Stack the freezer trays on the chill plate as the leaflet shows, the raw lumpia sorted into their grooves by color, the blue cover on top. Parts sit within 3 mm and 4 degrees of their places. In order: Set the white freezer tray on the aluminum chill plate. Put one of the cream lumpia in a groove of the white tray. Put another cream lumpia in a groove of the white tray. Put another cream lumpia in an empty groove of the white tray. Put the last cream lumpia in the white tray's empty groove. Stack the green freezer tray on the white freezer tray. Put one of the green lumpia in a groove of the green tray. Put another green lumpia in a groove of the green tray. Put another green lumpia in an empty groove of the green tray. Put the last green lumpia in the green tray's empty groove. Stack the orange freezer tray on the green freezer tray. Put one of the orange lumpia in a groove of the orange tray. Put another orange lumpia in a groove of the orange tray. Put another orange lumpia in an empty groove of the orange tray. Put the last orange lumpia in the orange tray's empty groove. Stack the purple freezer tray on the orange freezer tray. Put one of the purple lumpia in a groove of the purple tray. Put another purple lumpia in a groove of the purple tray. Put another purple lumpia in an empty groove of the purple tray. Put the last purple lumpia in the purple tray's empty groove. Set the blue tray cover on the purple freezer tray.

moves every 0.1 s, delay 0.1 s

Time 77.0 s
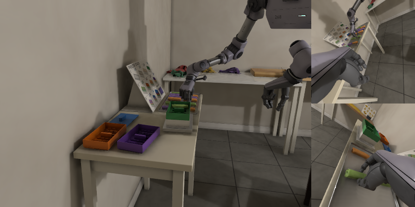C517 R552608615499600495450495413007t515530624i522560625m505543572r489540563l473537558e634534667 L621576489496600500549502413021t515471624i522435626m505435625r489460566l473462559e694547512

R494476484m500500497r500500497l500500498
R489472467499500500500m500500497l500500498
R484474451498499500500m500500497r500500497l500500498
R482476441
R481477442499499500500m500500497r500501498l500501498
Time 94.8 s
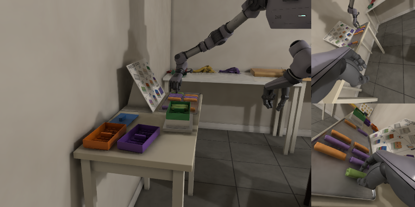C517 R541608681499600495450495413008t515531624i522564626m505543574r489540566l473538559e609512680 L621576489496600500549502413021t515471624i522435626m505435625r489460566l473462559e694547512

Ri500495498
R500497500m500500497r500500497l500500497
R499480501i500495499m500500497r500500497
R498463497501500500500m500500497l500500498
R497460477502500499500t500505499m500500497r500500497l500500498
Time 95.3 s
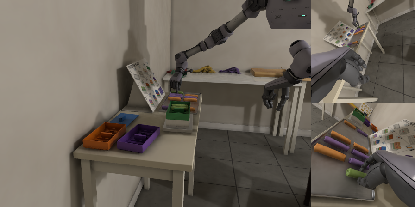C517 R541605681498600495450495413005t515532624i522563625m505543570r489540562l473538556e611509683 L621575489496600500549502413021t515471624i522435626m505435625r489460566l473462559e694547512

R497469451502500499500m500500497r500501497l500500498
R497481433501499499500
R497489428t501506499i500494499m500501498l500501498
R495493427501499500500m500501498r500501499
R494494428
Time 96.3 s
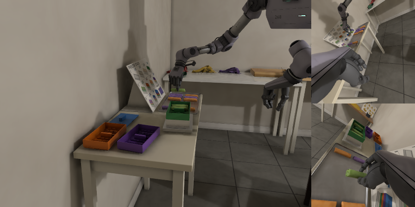C517 R536588620501600501452502413004t514534624i522562626m505544564r488542557l472539552e619525673 L621576489496600500549502413021t515471624i522435626m505435625r489460566l473462559e694547512

R494493429503499500500
R494494429
R494494430502499500500
R495494429502500500500
R494493429503500500500
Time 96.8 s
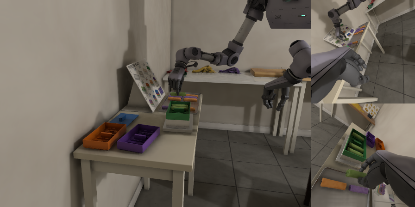C517 R532585584501600505452505412004t514534624i522562626m505544564r488542557l472539552e616542632 L621576489496600500549502413021t515471624i522435626m505435625r489460566l473462559e694547512

R495493428
R494493430502499500500
R495493429502499500500
R495496433502499500500
R496507448
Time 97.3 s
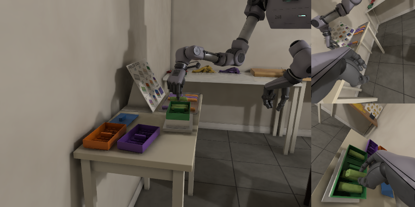C517 R529581547502600509453509412004t514534624i522562626m505544564r488542557l472539552e611536595 L621576489496600500549502413021t515471624i522435626m505435625r489460566l473462559e694547512

R498518467501500501500
R499517486
hold
R499501501t502506499i499492498
hold
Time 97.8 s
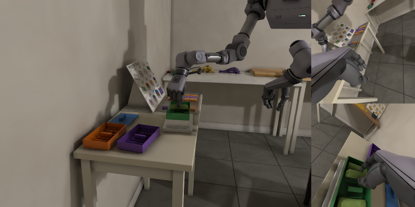C517 R528586531502599511453510412004t514534624i522562626m505544564r488542557l472539552e608529583 L621576489496600500549502413021t515471624i522435626m505435625r489460566l473462559e694547512

hold
hold
hold
R499501501
hold
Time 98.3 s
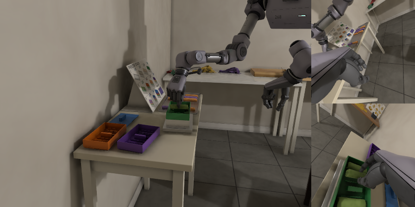C517 R528586531501599510453510412004t515533625i522561626m505544564r488542557l472539552e608529583 L621576489496600500549502413021t515471624i522435626m505435625r489460566l473462559e694547512

hold
hold
R500508501
R500516501500499500500
R500519501
R500514500
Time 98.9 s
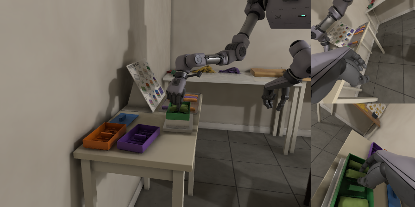C517 R527591531501599510454510412004t515533625i522561626m505544564r488542557l472539552e607529583 L621576489496600500549502413021t515471624i522435626m505435625r489460566l473462559e694547512

R500508500
hold
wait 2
Rt501504499i500497499
Rt500499500i500499500
Ri500501500
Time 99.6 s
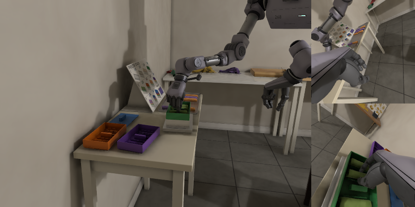C517 R527594531501599510454510412005t515533625i522561626m505544564r488542557l472539552e607528584 L621576489496600500549502413021t515471624i522435626m505435625r489460566l473462559e694547512

Ri500501500
Rt501500500i500502500
Rt500499500i500502500
Rt500496500i500505500
Ri501506500
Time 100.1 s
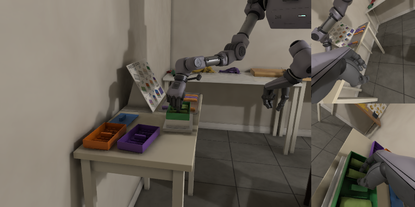C517 R527594532501599510454510412008t515530625i522562626m505544564r488542557l472539552e607528584 L621576489496600500549502413021t515471624i522435626m505435625r489460566l473462559e694547512

Rm500500501
Ri500501500m500499504r500499504l500499503
R500490502i500499500 L504498492500499500500
R501474506499500500500r500499503 L512495477500498500500
R506470521498499500500l500500501 L520491460500497499500
